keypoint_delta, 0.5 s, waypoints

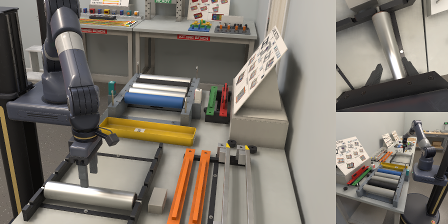R -201 573 818, 0 100 0, -17 0 -99, 57. Base. Camera 666, 1 42 91, 100 -3 0

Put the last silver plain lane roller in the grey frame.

R500508498500500498500499498 B500500500
